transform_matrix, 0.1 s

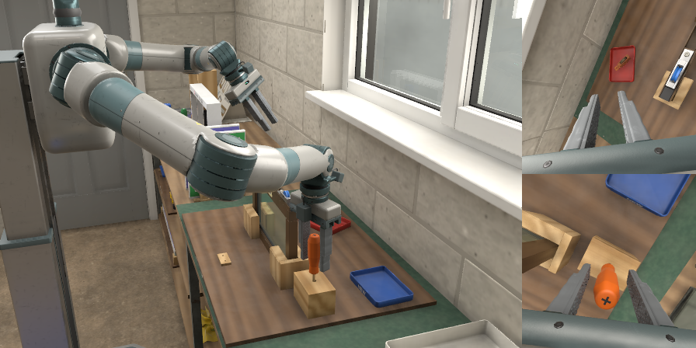R 561 -392 142, 3 1 -100, 32 -95 0, 60. L 610 102 354, 53 -14 -83, -75 -52 -40, 30. Base. Camera 122 -1388 782, 27 89 -36, 95 -30 -1
right matrix: 0.948 0.316 0.030 0.561 0.316 -0.949 0.010 -0.392 0.031 0.000 -1.000 0.142; gripper: 0.060
left matrix: 0.380 -0.755 0.535 0.610 -0.843 -0.520 -0.135 0.102 0.380 -0.400 -0.834 0.354; gripper: 0.030
base: 0.000 0.000 0.000

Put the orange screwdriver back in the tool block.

right matrix: 0.948 0.316 0.031 0.561 0.316 -0.949 0.009 -0.392 0.032 0.001 -0.999 0.165
left matrix: 0.380 -0.755 0.534 0.610 -0.843 -0.520 -0.136 0.102 0.381 -0.399 -0.834 0.354
